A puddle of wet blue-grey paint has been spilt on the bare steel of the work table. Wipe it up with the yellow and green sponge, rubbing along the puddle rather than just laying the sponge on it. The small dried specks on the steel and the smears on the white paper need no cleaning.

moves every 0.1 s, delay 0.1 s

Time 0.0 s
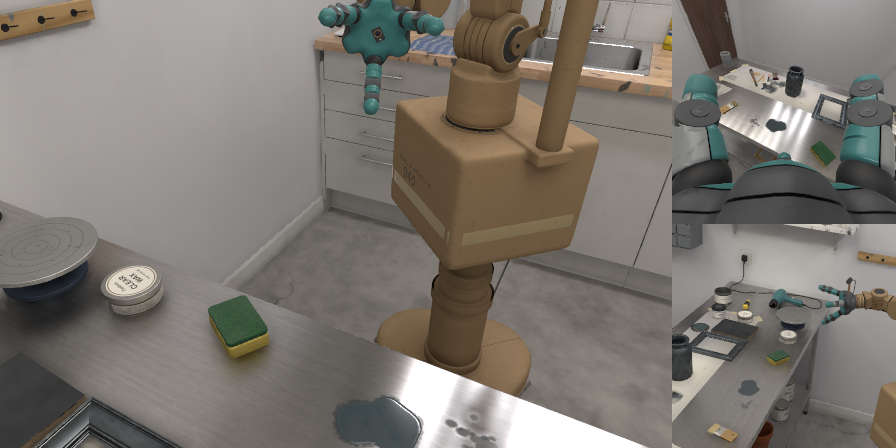C533 R510546432494513401410543511133t500420620i570540620m430540620e577477536

hold
R496505499501499498500t500504500i497498500m503498500
R490512496504498494500t500507500i494496500m506496500
R481521491507497490500t500510500i491495500m509495500
R474529489510495486500t500511499i491495499m509495499
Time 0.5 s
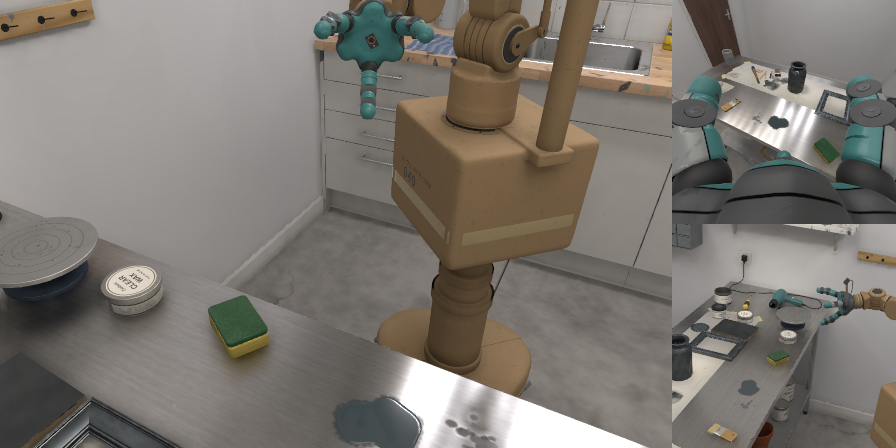C533 R507549430497517402413548511129t500425620i565537620m435537620e574477534

R469536487512495483500t500511499i491495499m509495499
R465540485514495482500t500502500i498499500m502499500
R463542484516496482500t500509501i488493501m512493501
R463543484518497483500t500503500i499499500m501499500
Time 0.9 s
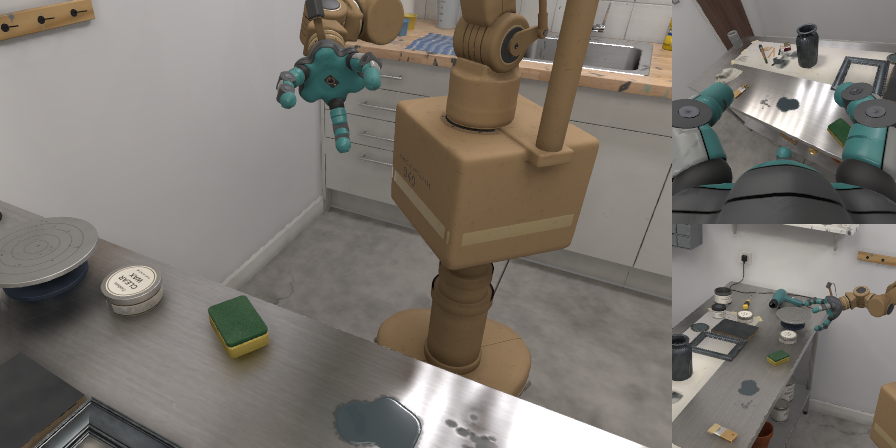C533 R493566424510534406427566516111t500434620i557533620m443533620e554481521

R464543485518498484500i498499500m502499500
R464542485518499486500t500510499i489494499m511494499
R463542484519500487500t500499500i501500499m499500499
R464542484519500488500t500498500
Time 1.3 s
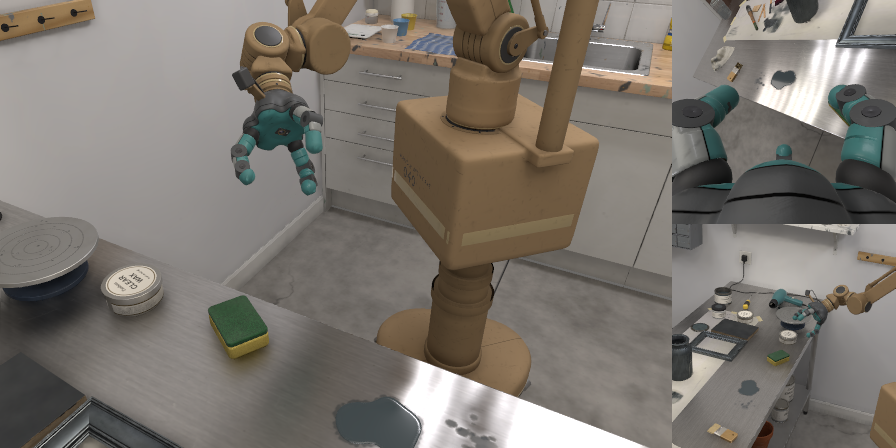C533 R475588417525556421445575536092t500443620i548528620m452528620e530496505

R464542484519501490500
R465541485519503492500
R469537486517503493500
R474531488514503495500
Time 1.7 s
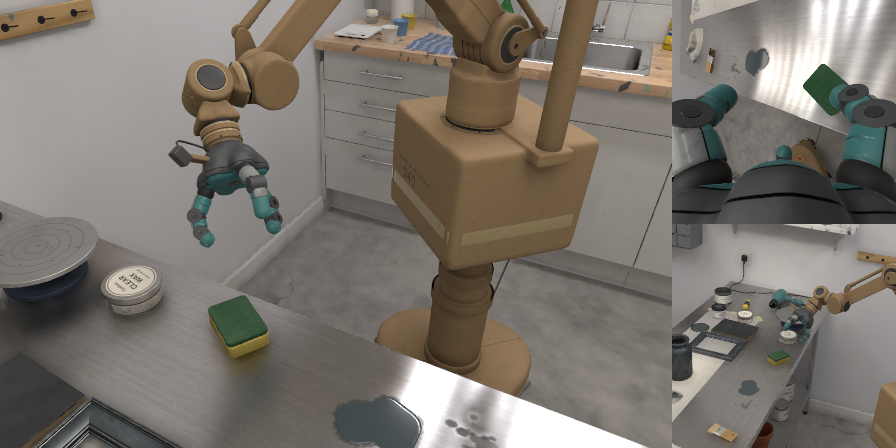C533 R459606410532571437457570557103t500438620i553531619m447531619e517514495

R480523491510503497500
R487515495507502499500
R494507498504501500500
R498502499
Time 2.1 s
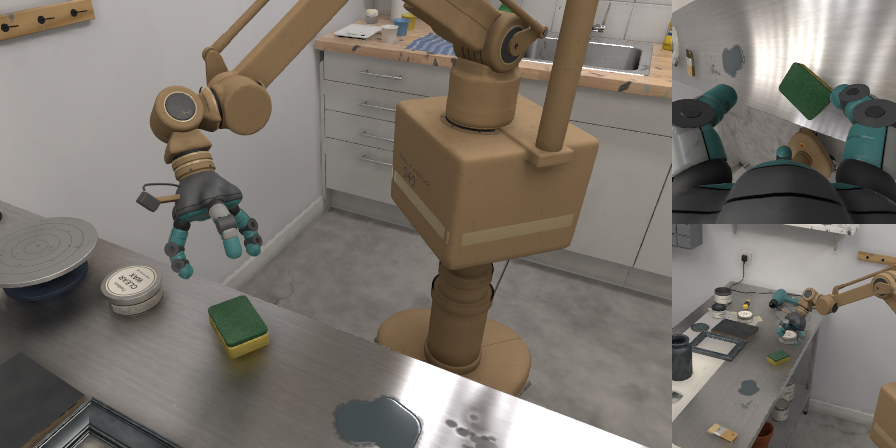C533 R453613407533577445461564566103t500438620i554531619m446531619e513523491

hold
hold
hold
hold
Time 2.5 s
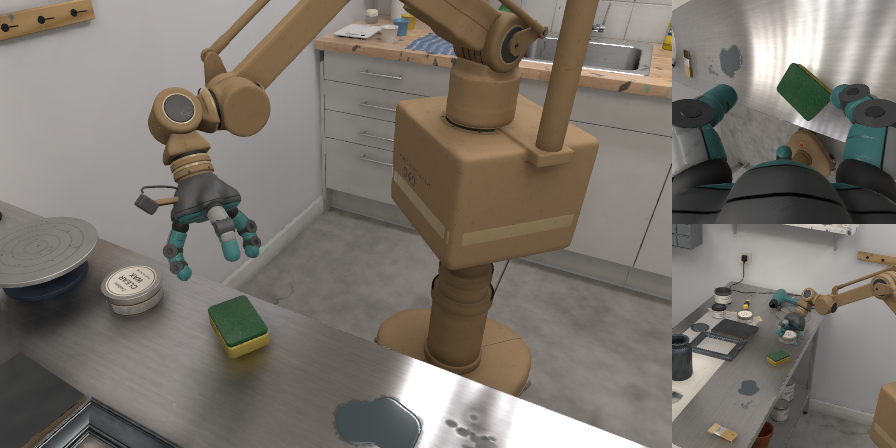C533 R453613407533577445461564566103t500438620i554531619m446531619e512524491

hold
hold
hold
R503508495
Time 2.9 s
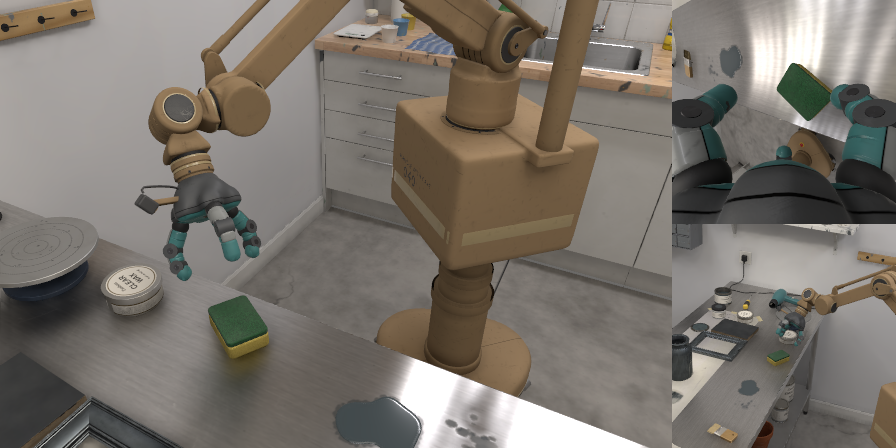C533 R453613407533577445461564566103t500438620i554531619m446531619e512523491

R506518489
R508526484
R509529484
R507527488
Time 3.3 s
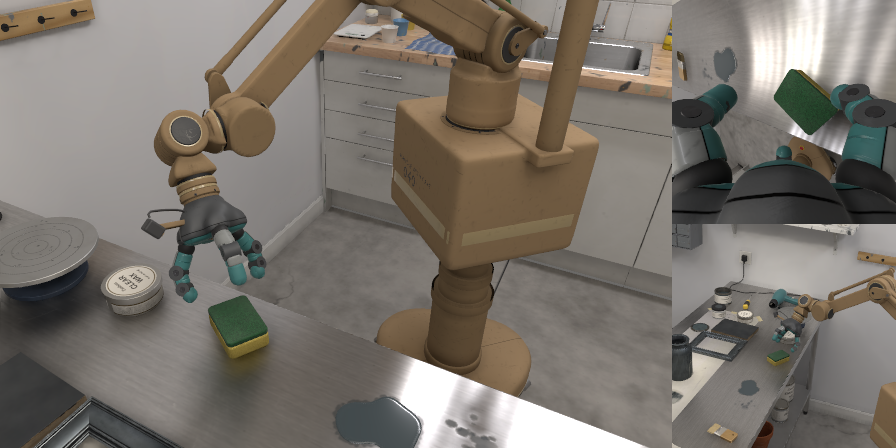C533 R456622402533577445461564566103t500438620i554531619m446531619e512528488

R505523492
R503520495
R503517496
R502510498
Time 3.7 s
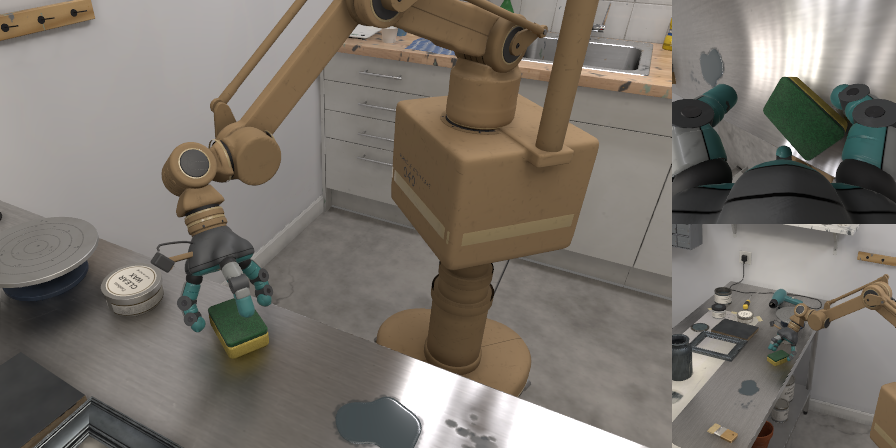C533 R458633398533577445461564566103t500438620i554531619m446531619e510537483

hold
hold
hold
Rt500502500i498499500m502499500
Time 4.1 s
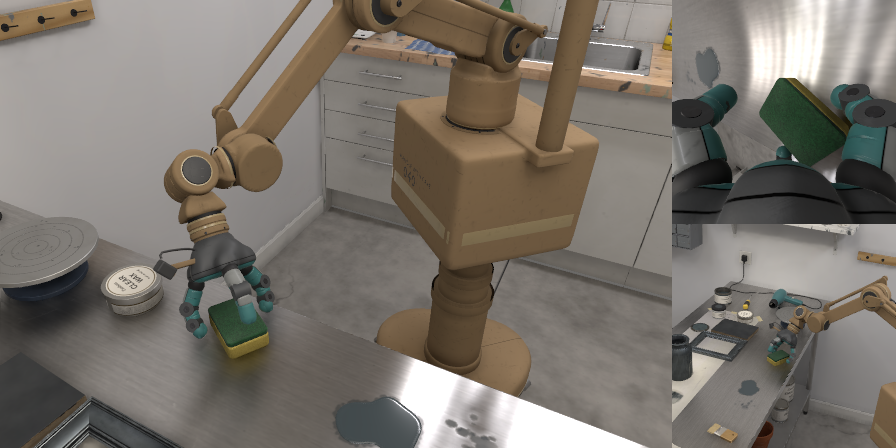C533 R458634398533577445461564566103t500438620i554531619m446531619e510538483

Rt500505500i495497500m505497500
Rt500509500i492495500m508495500
Rt500511500i490494500m510494500
Rt500511500i489494500m511494500
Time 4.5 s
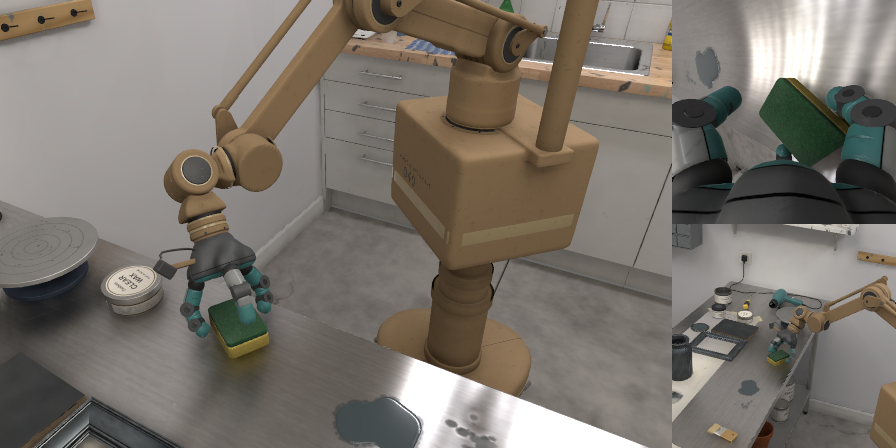C533 R458634398533577445461564566088t500446620i547527619m453527619e510538483

Rt500511500i490494500m510494500
Rt500512500i490494500m510494500
Rt500512500i490494500m510494500
Rt500507500i494496500m506496500
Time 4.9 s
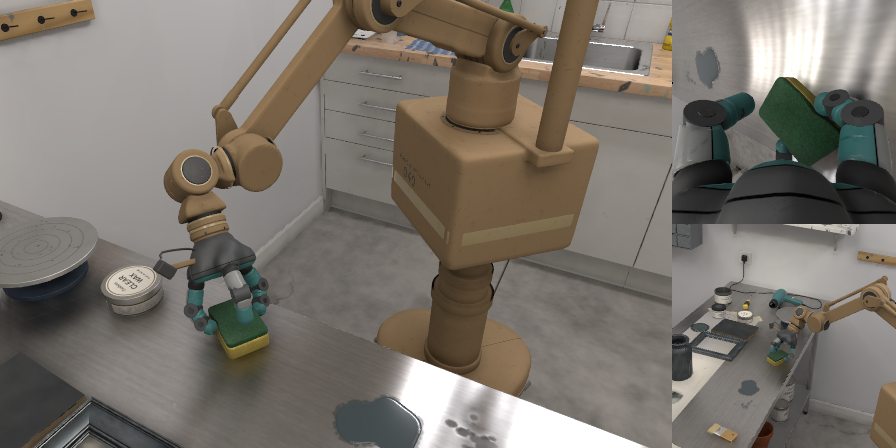C533 R458634398533577445461564566067t500457620i539522620m461522620e510538483

Rt500505498i492496498m508496498
Rt500501500i498499500m502499500
Rt500503500i496498500m504498500
Ri495497500m505497500
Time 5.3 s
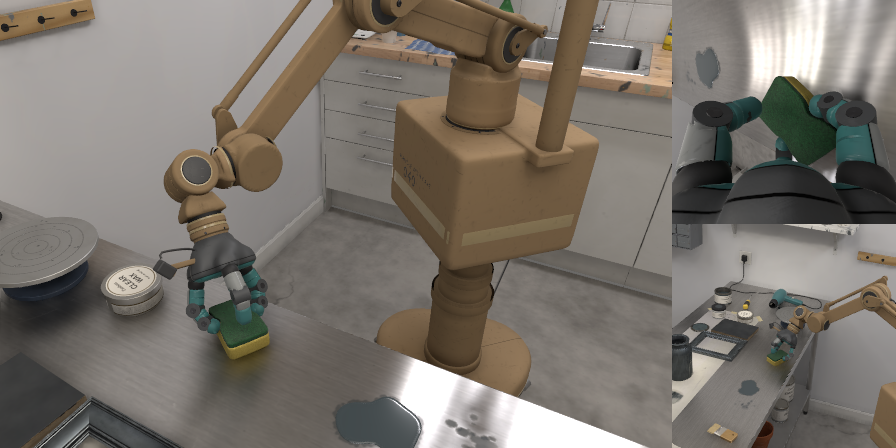C533 R458634398533577445461564566058t500463619i535520620m465520620e510538483

hold
Rt500506498i489494496m511494496
Rt500501500i497498499m503498499
R500498500500501500500t500502500i494497498m506497498
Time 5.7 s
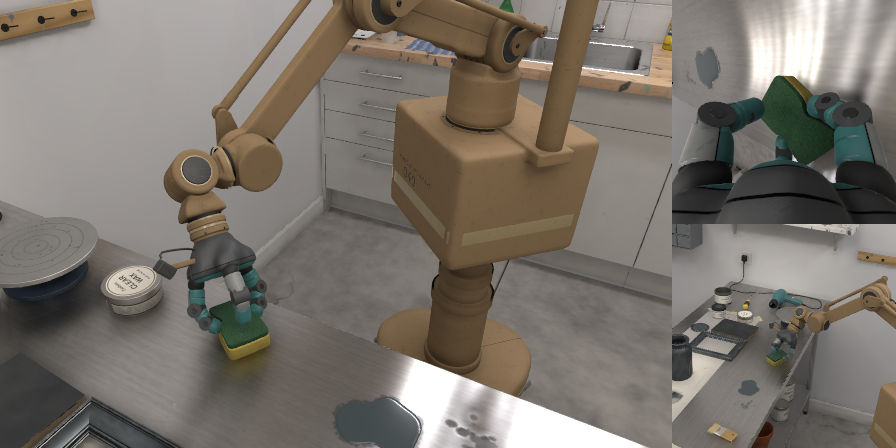C533 R458634398533577445461564566050t500468619i532518620m468518620e510538483

R502489499500503500500t500498501i498499500m502499500
R505480497500505500500i497498500m503498500
R514476490500507500500i496498499m504498499
R523478482500509500500t500499500
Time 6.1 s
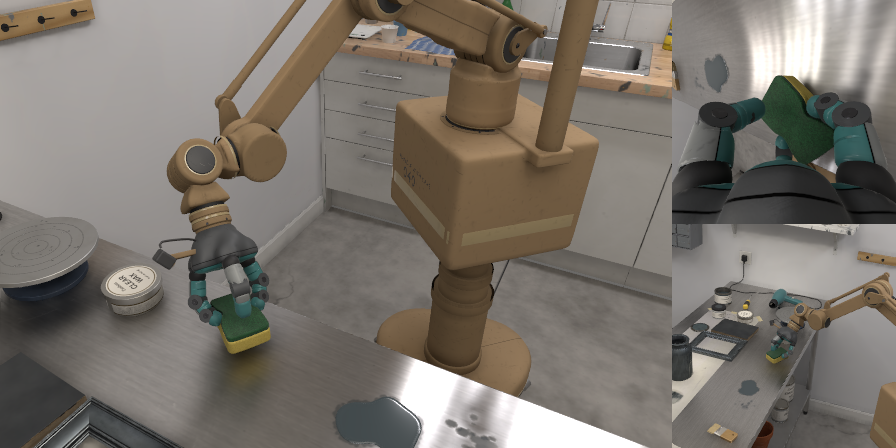C533 R460627396529577443466564569052t500467619i533519621m467519621e513531484

R531487475500510500500i495497498m505497498
R536495471500510500500i494497498m506497498
R539499469500509500500
R539500469500509500500i494497498m506496498
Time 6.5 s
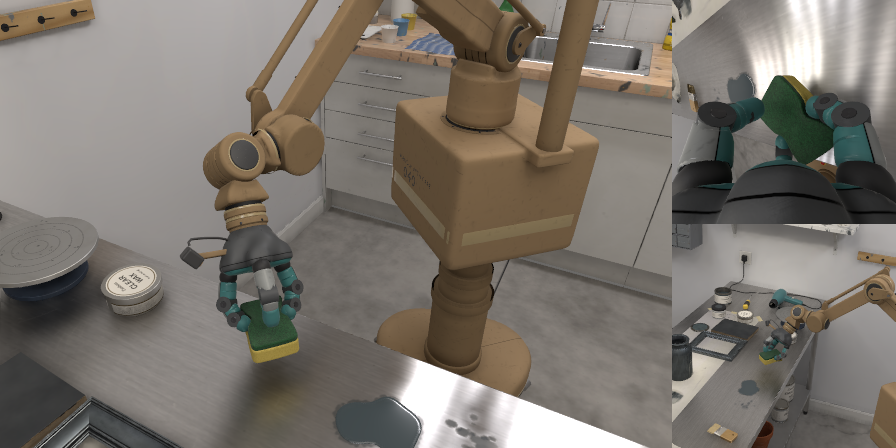C533 R473624385521577440475564573051t500466619i532518620m468518620e521524480

R539500469500509501500i494497498
R539500469500509501500
R540500469499509500500
R539500469499509500500i494497497m506497497
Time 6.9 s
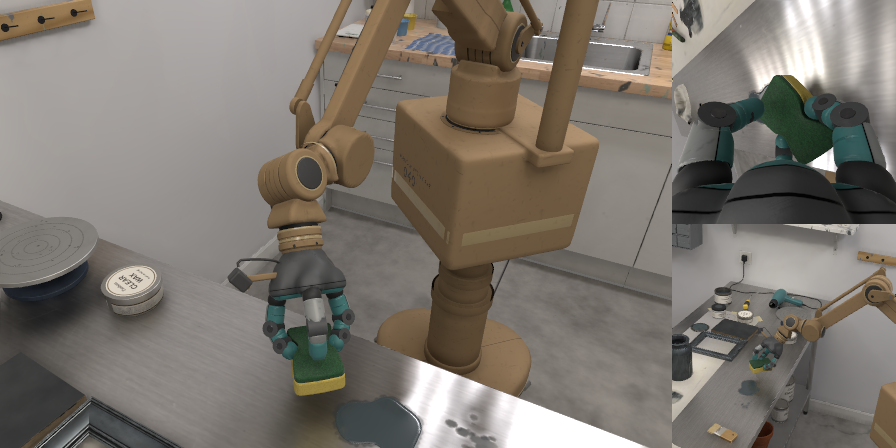C533 R490624371512577438485563576049t500466619i531518620m470518620e531521474

R537502471500510500500
R533505474500510500500
R524510481500510500500m505497498
R515513488500509500500
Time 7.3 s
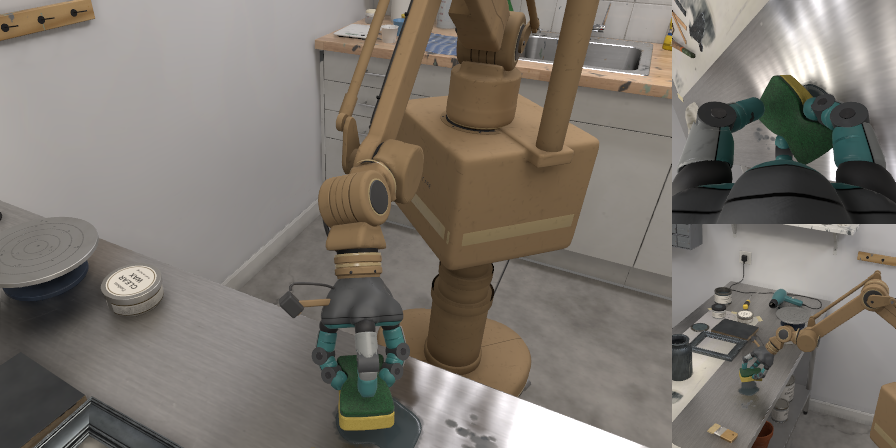C533 R505626359503577436496564577047t500466619i530517619m471517619e540522467

R507509495
R502503499
hold
Ri495497499
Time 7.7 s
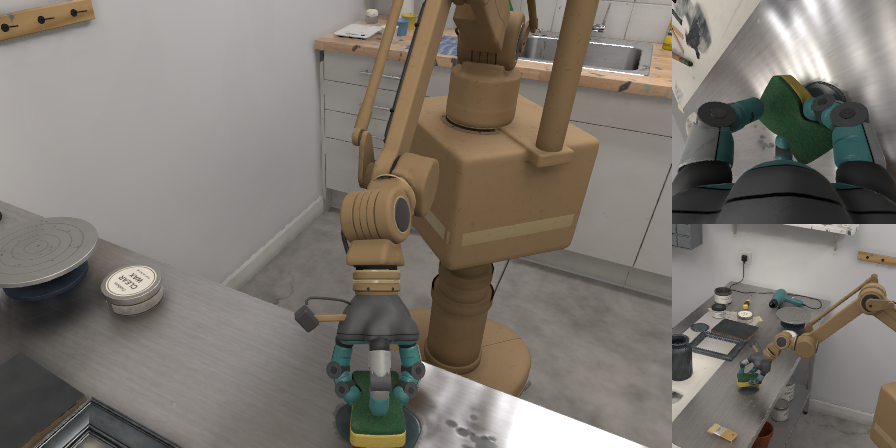C533 R508629357499577436501564577047t500466619i529517619m471517619e543524464

R500501500i496497499
R500507501500501500500m504498499
R500514501
R500516500
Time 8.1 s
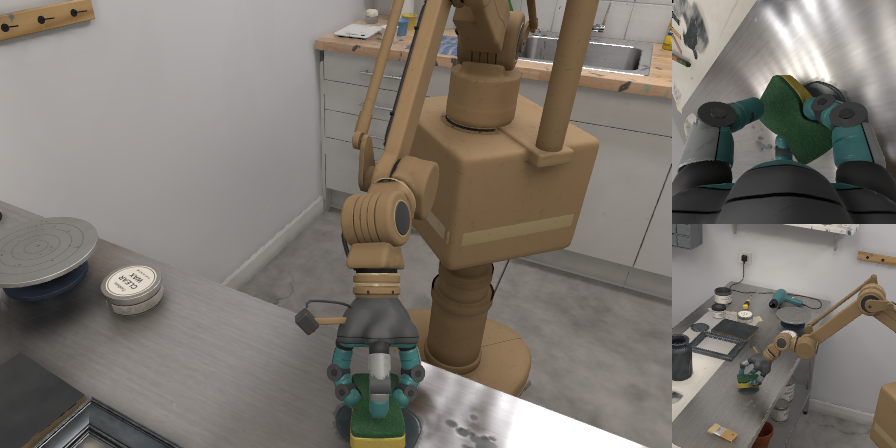C533 R508631357499577436502564577048t500466619i530517620m470517619e543525464

R501513500
R505508500
R509504500
R507503500
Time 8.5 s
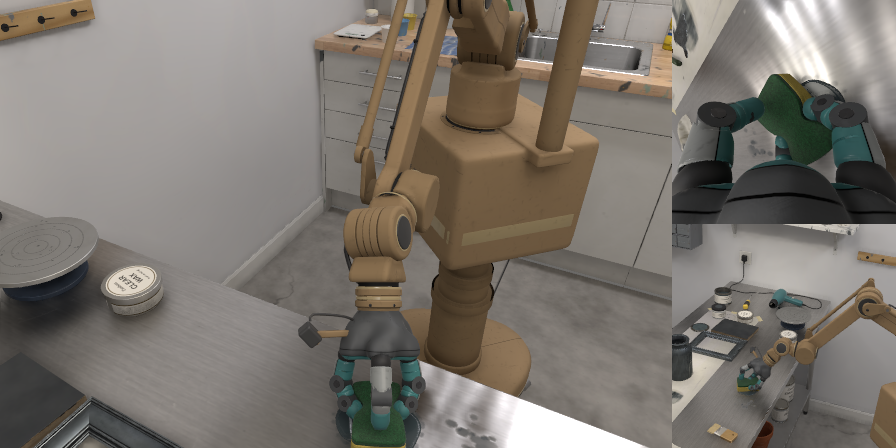C533 R509636357499577436502564577047t500466619i529517619m471517619e542529462

R502502501
R495501502i497498499
R490501502m502499499
R488501501
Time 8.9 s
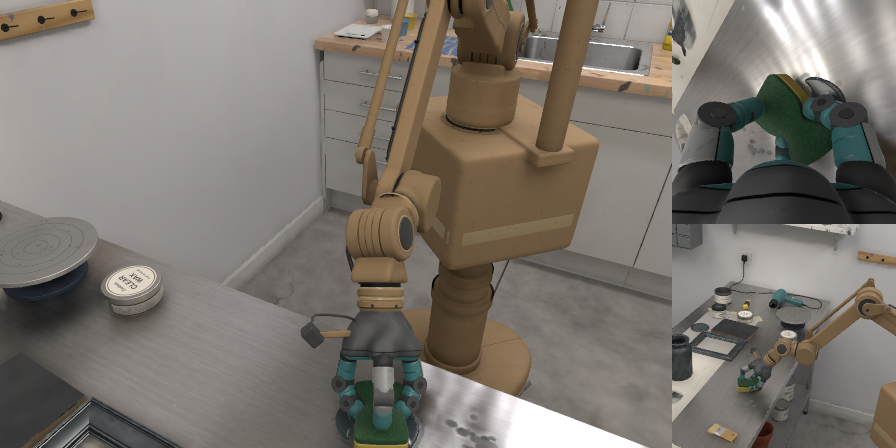C533 R509637358499577436502564577047t500466619i529517619m471517619e543529462

R488500499
R493500497
R500501497i498499499
R508501497
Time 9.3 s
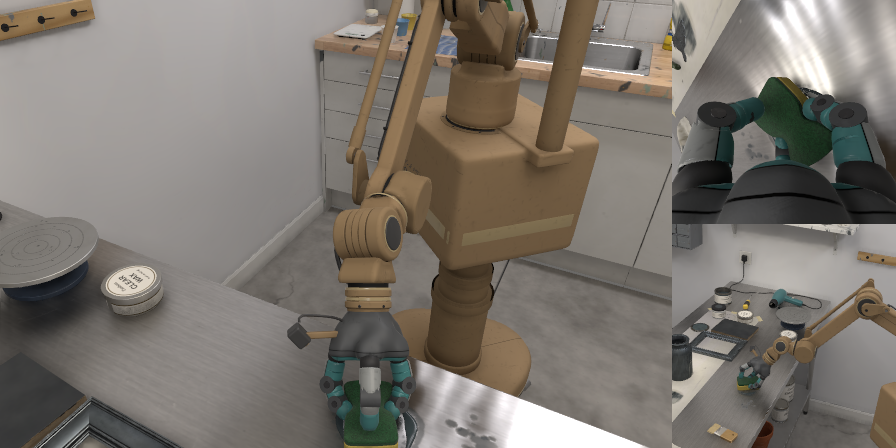C533 R505636357499577437502563577048t500466619i529517619m470517619e541530462

R513501498
R514501500
R512501502
R505500502
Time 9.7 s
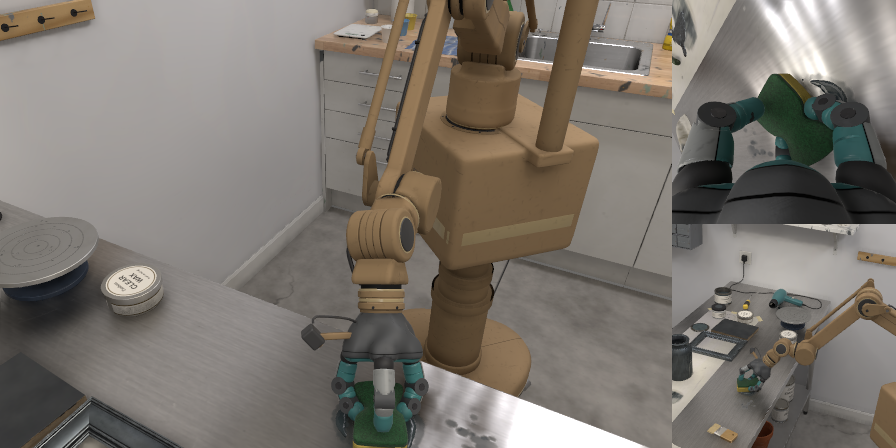C533 R510637357498577436502564577048t500466619i530518619m470517619e543529462

R497500502m503498500
R489501502
R484501501
R485501500
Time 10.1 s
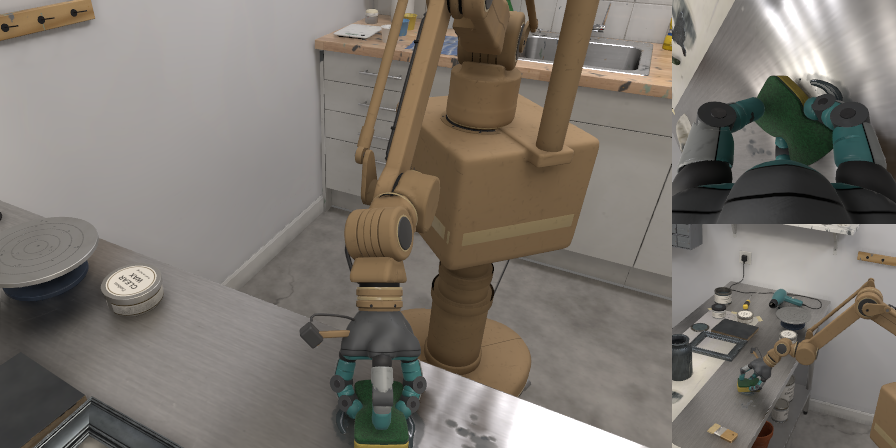C533 R507636358499577436502564577049t500466619i530517619m470518620e542529462

R489501498
R497501497
R506501497m504498498
R514501498
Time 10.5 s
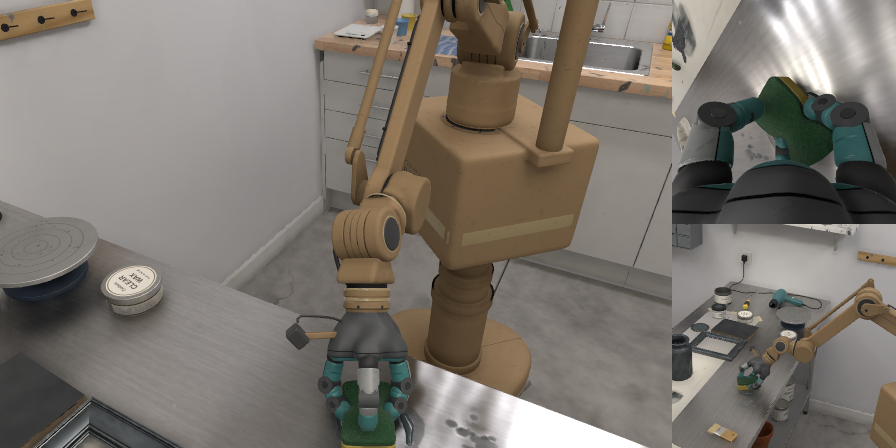C533 R505637357499577437502563577049t500466619i530517619m470518620e541530462

R518501499m504498498
R516500501
R510500502i496498500
R499501502
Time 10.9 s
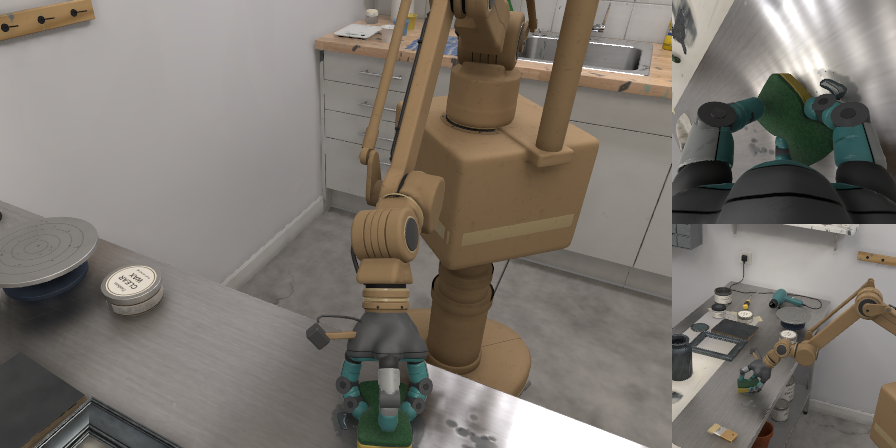C533 R511636357498577436502564577048t500466619i531518620m471517619e544528462

R490501502
R483501502
R480500500m503499499
R484500498
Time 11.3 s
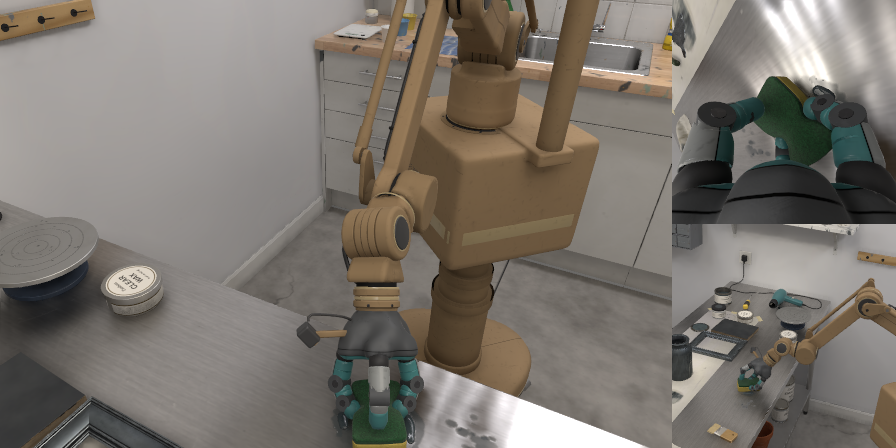C533 R507637358499577436502564577048t500466619i529517620m470517619e542529462

R492501497i497498498
R505501497
R515501497m504498499
R520501499
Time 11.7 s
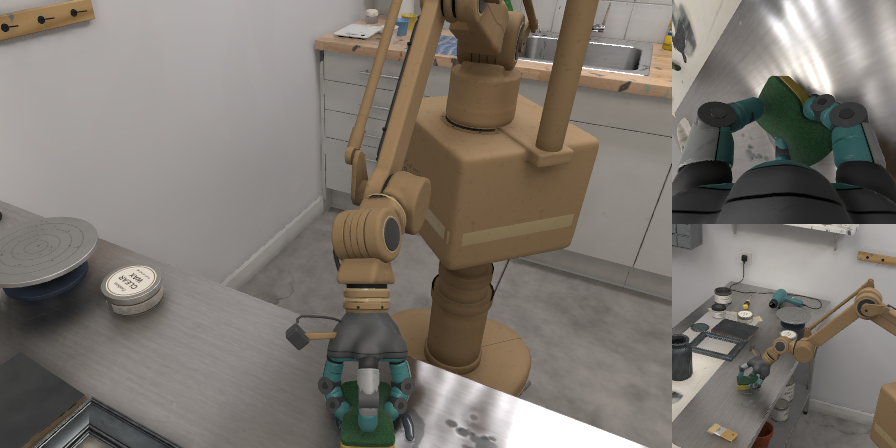C533 R506636357499577437502563577048t500466619i530517619m470517619e541530462

R520501501m503498500
R514500502
R504500502
R491501503
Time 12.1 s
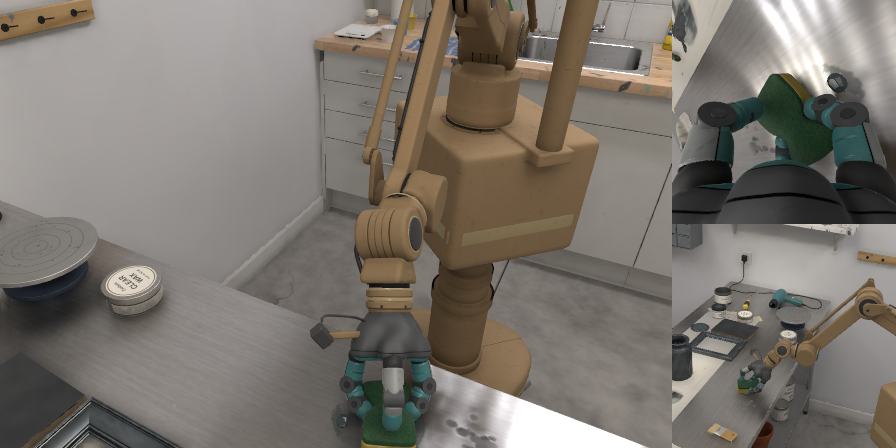C533 R512636357498577436502564577048t500466619i530517619m470517620e544528462

R482501502
R477501501
R479501499
R488501498
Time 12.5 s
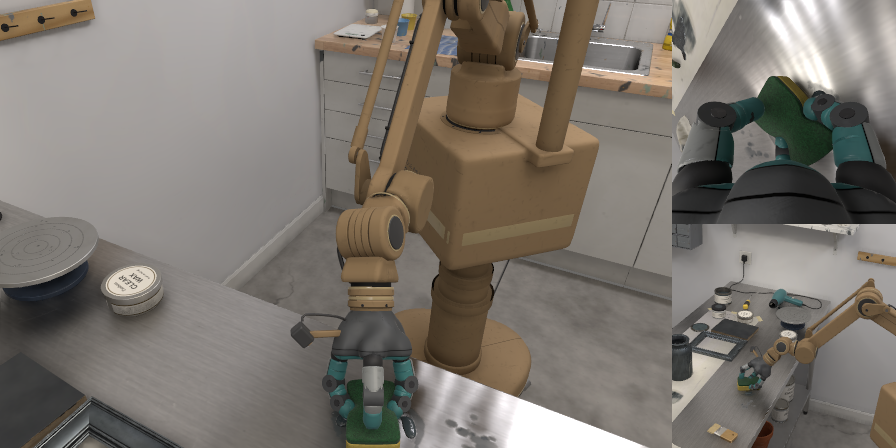C533 R505637358499577437502563577048t500466619i529517619m470517620e541529462

R500501497m504498498
R513501497i497499500
R522501497
R524500499
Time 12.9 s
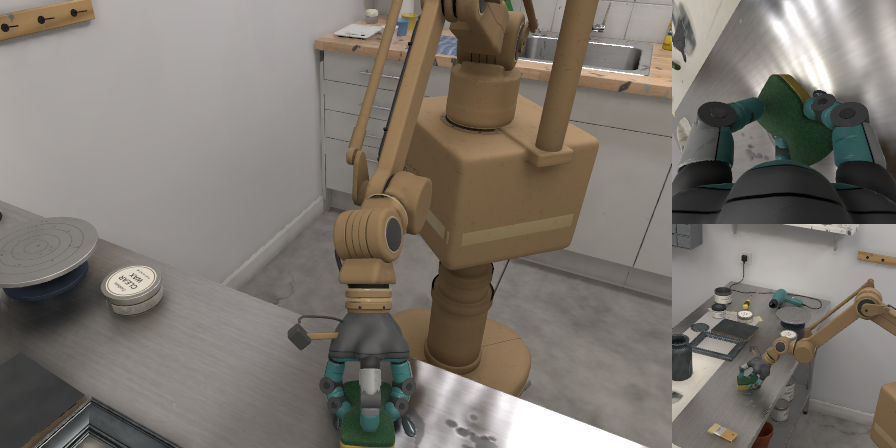C533 R508637357499577436502564577048t500466619i530517620m471517619e542530462

R521500501
R509501503
R495501503m502499499
R482501502
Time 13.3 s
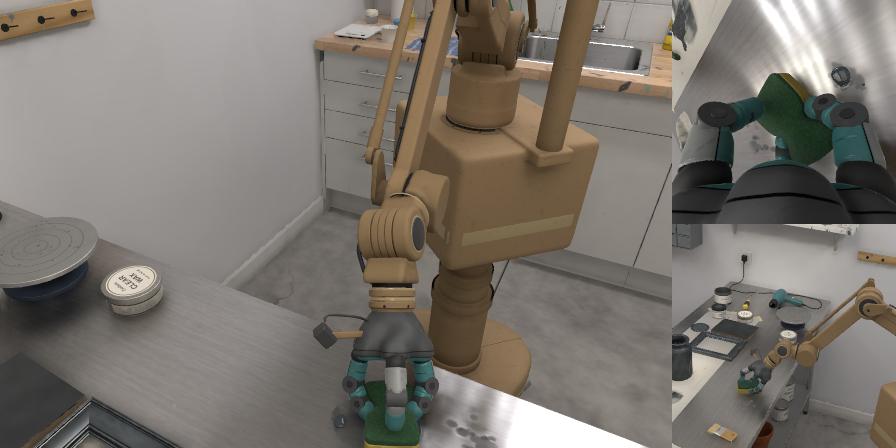C533 R512636357498577436502564577048t500466619i530518620m471517619e544528462

R474501501i496498498
R475501500
R480501499m503498499
R489500499
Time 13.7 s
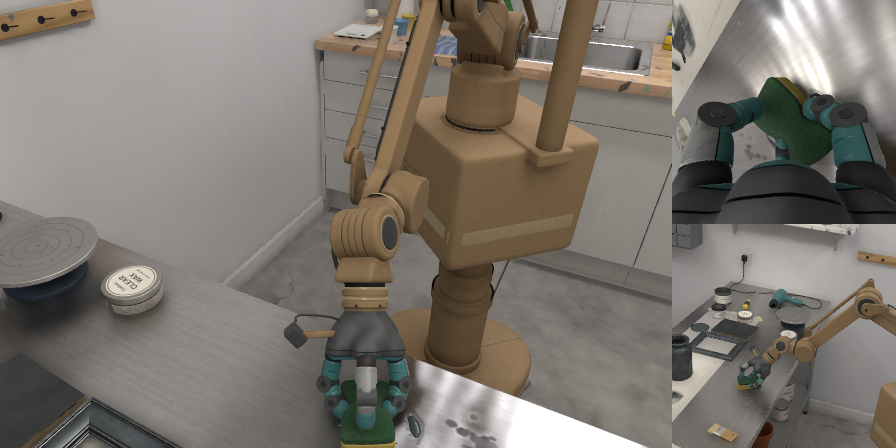C533 R502637357499577437502563577048t500466619i529517619m469518619e539531463

R496500499i498499499m504498499
hold
hold
Rm505497499
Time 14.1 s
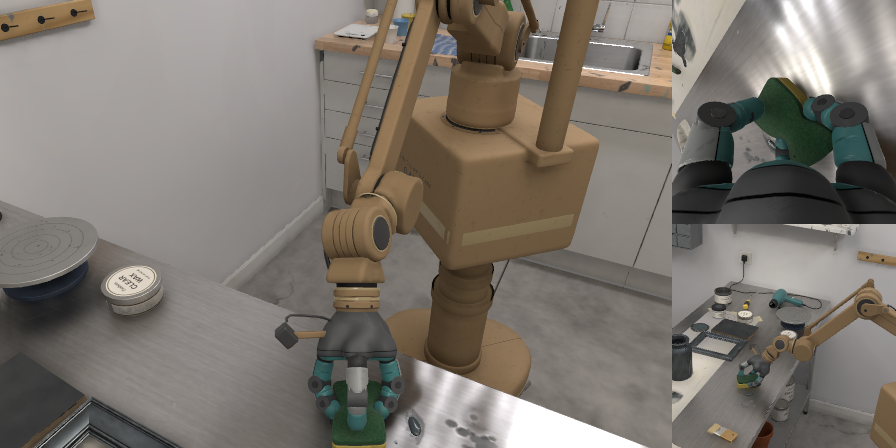C533 R501636357499577436502564577048t500466619i529517619m469518619e539531463

hold
R499500500i498499500
R497492500m505497499
R492485501
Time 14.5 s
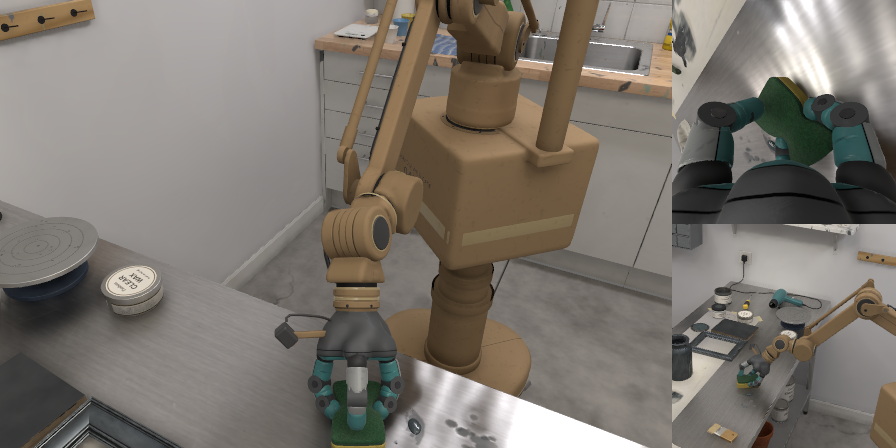C533 R501636357499577436502564577049t500466619i530517619m470518620e539531463

R479486504
R466491506
R460500507m505497498
R462507506
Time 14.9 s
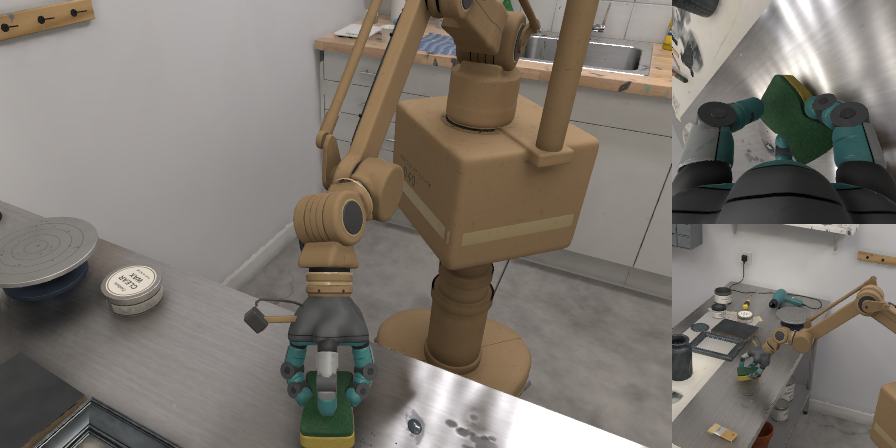C533 R488632359499577437502563577049t500466619i531518620m470517620e534531466

R476512504i496498498
R493514502
R508509501i495497498
R517503499
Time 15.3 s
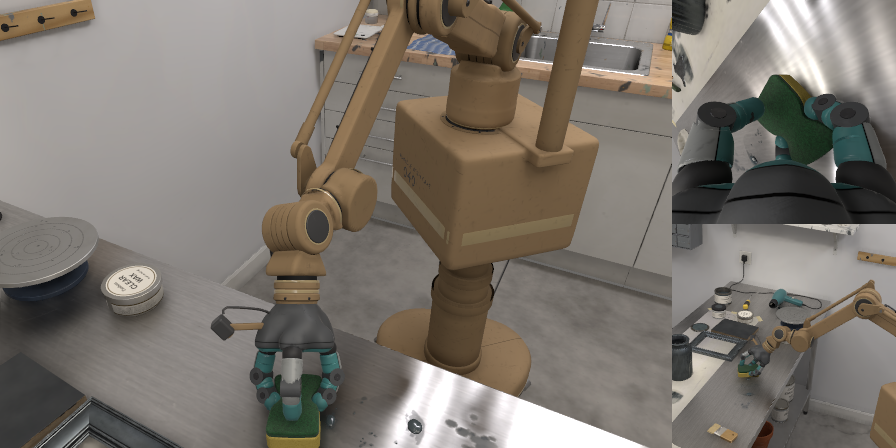C533 R482636360499577436502564577048t500466619i530517619m471517620e530535466

R521502498
R523501499
R523501499
R521501499m502499499
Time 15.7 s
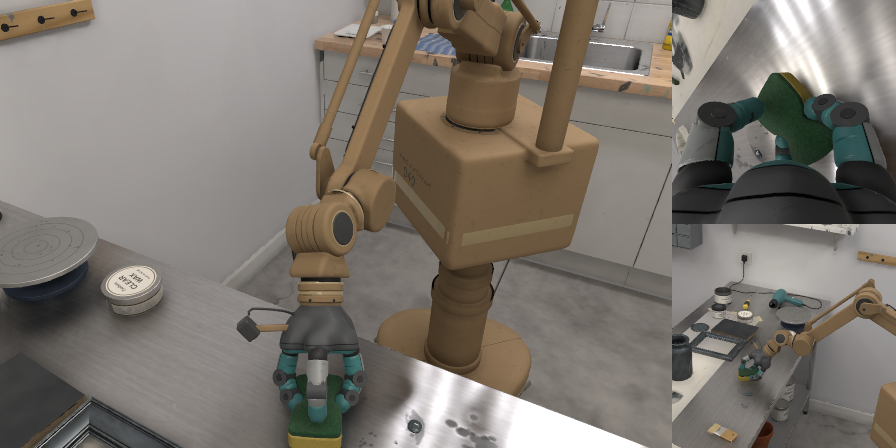C533 R491636360499577436502564577047t500466619i530517620m472516619e534533465

R520501498
R520501498
R520501498
R519501499m502499499
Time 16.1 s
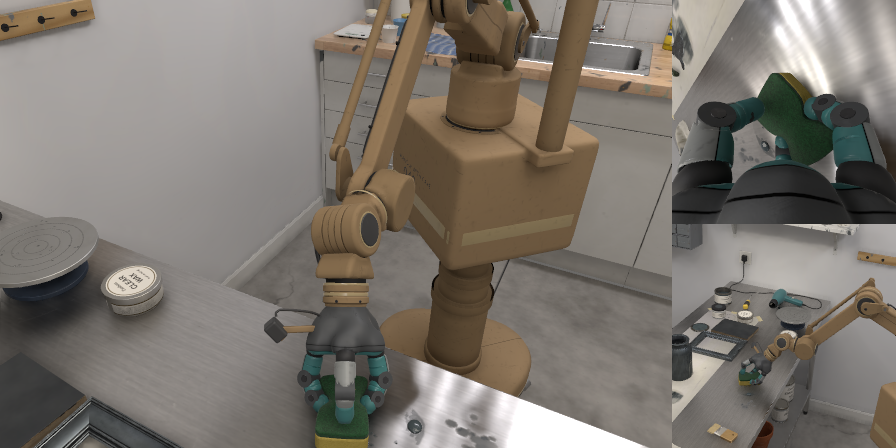C533 R500636359498577436502564577048t500466619i530517620m471517619e538530463

R519501499
R518501499
R517500498m502499499
R517500498
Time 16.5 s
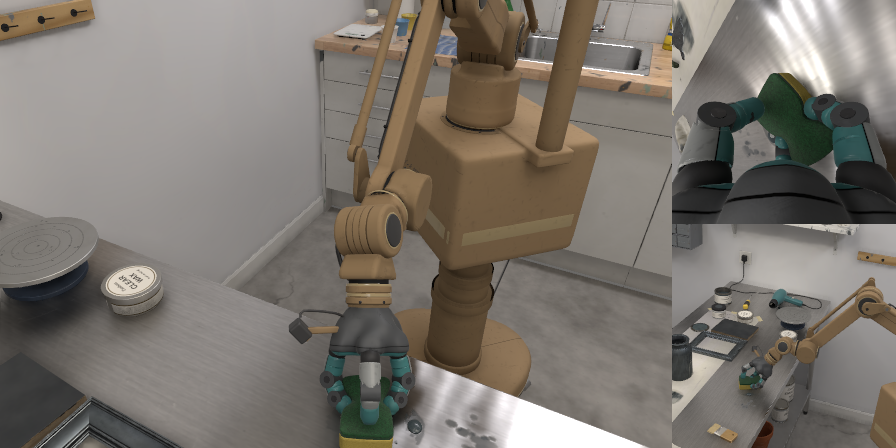C533 R506637359498577436502564577048t500466619i530517620m471517619e541529463

R516501499m501499500
R515501499
R515501499
R514499499
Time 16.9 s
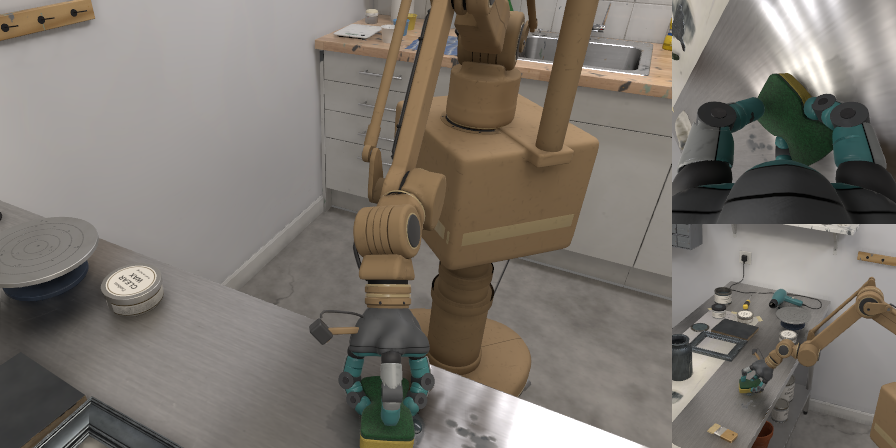C533 R513636359498577436502564577048t500466619i530517620m470517620e544527462

R512492499i495497499
R512485498
R522486495
R534491492m504498499
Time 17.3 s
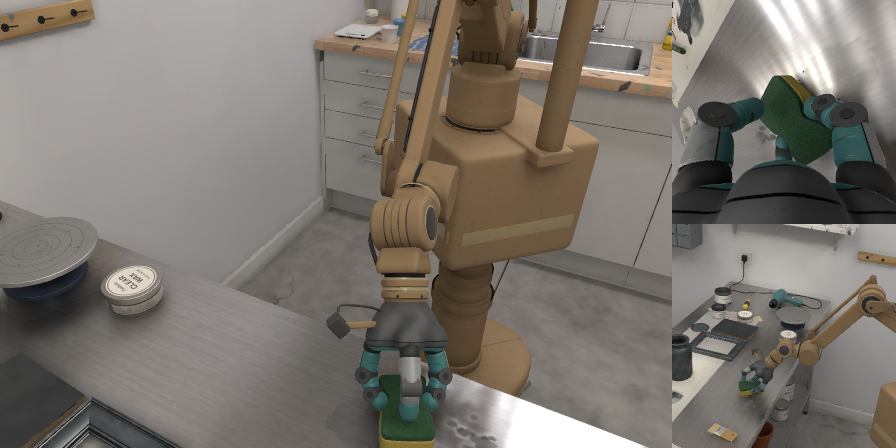C533 R518632358499577437502563577049t500466619i530517620m468518620e547524463

R541499490
R538507491m505497498
R524513494i496498498
R508514498
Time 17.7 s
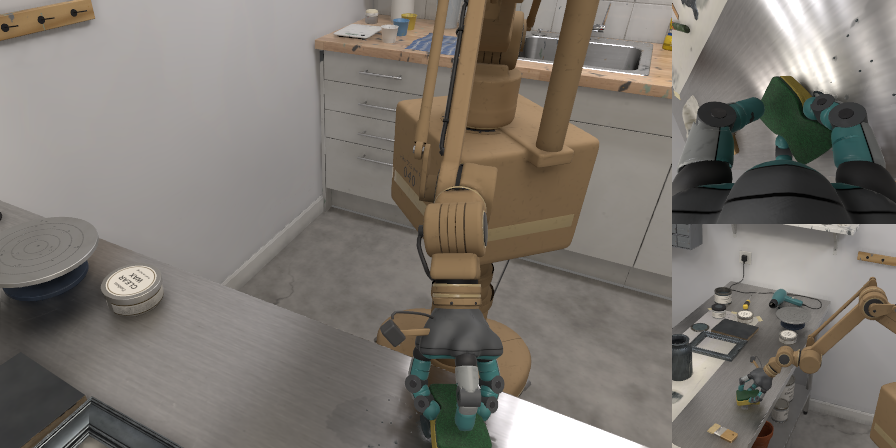C533 R534633354499577436502564577049t500466619i529517620m468518620e555523460

R494509501m506497497
R486504501m505497498
R483502501
R482501501
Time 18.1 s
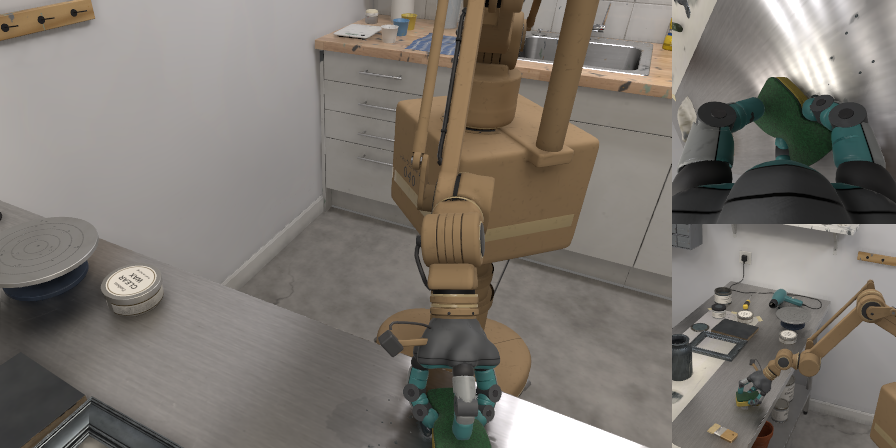C533 R531636354499577436502564577047t500466619i528516619m470517619e554526459

R482501501i498499499
R483501501
R483500501m505497499
R483500501
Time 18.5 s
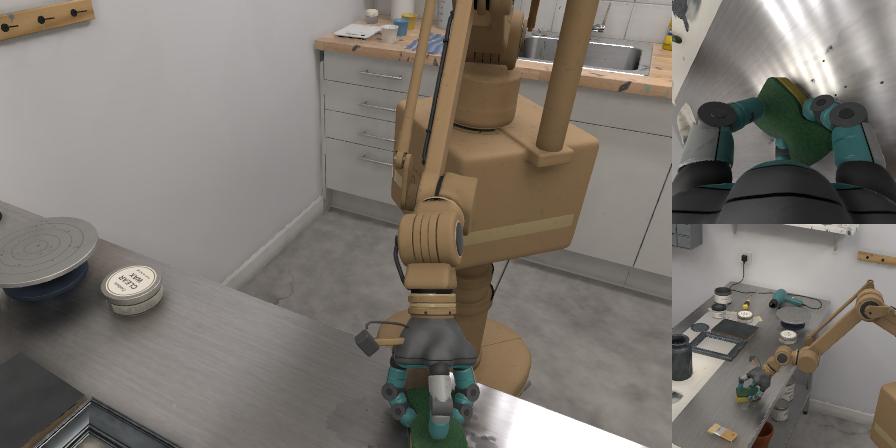C533 R524637354499577437502563577047t500466619i529517619m470517619e551527460

R483501500i498499499
R484501500
R484501501i499499499
R485501501
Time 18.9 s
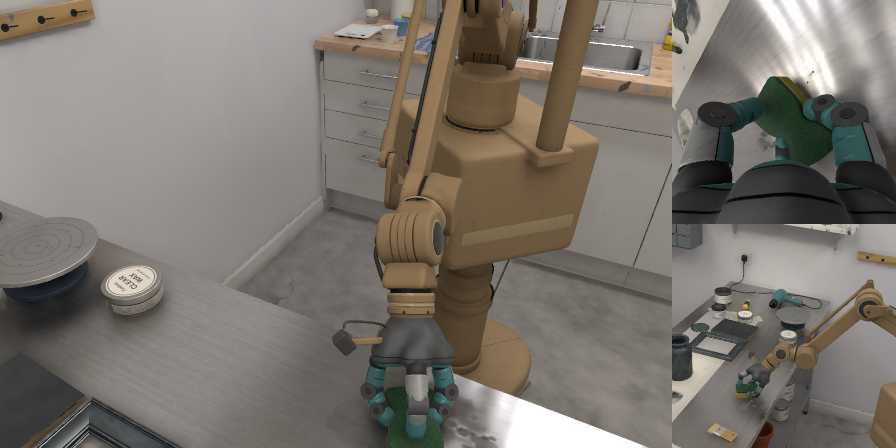C533 R517636355499577437502563577047t500466619i530517619m471517619e547528460

R485501501i498499500m504498499
R485501501
R485501501
R486501501
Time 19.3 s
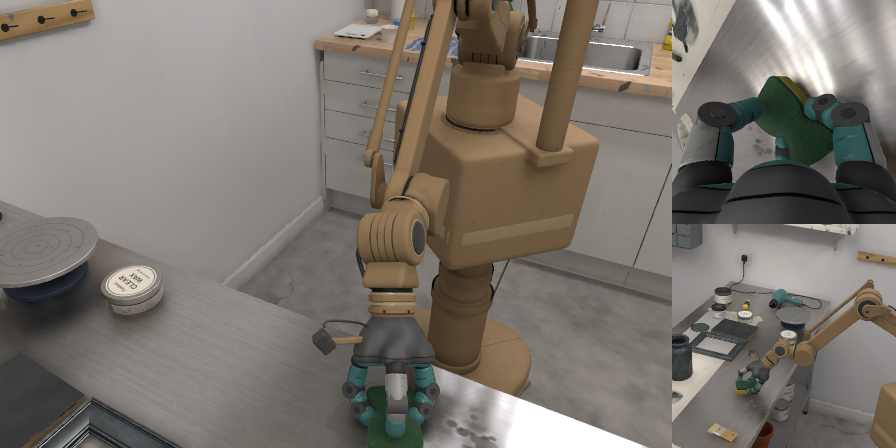C533 R512637355499577437502563577048t500466619i530517619m471517620e544529461

R486501500
R486501500
R486501501
R487500501
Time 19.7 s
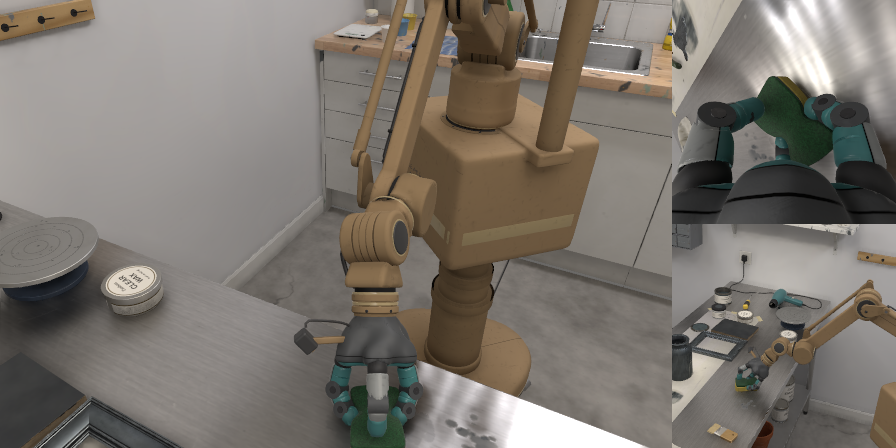C533 R507637355499577437502563577048t500466619i530517620m470517620e542531461

R487500501m503498499
R487501500
R488501500
R489501501
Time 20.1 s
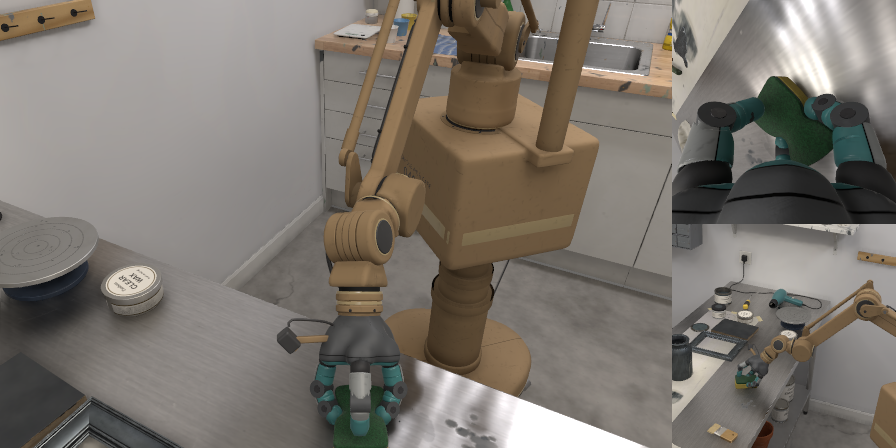C533 R502636355499577437502563577048t500466619i530518620m470517620e540532462

R489501501i497498499
R489501501
R492501500
hold
